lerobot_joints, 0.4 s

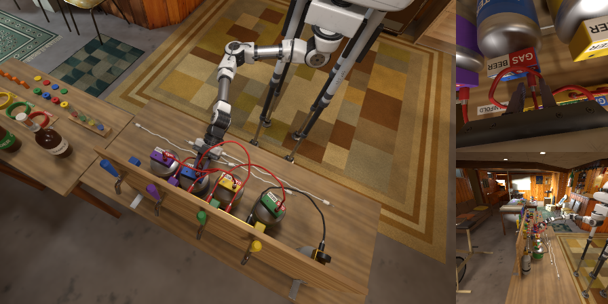R joints 75 80 -94 97 -130 40 -143, 891 -229 228, 81 -1 -59, 1 100 -1, 28. Torso joints 665. Base. Camera 1187 5 1085, -44 -17 -88, -45 89 5
{"j1.pos": 75.0, "j2.pos": 80.3, "j3.pos": -93.7, "j4.pos": 97.1, "j5.pos": -129.9, "j6.pos": 40.1, "j7.pos": -142.6, "grip.pos": 26, "t1.pos": 664.7, "forward.pos": 0.0, "left.pos": 0.0, "turn_left.pos": 0.0}

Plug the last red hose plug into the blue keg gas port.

{"j1.pos": 87.3, "j2.pos": 74.2, "j3.pos": -87.8, "j4.pos": 113.4, "j5.pos": -143.5, "j6.pos": 39.0, "j7.pos": -135.5, "grip.pos": 26, "t1.pos": 664.4, "forward.pos": -0.1, "left.pos": 0.0, "turn_left.pos": 0.0}
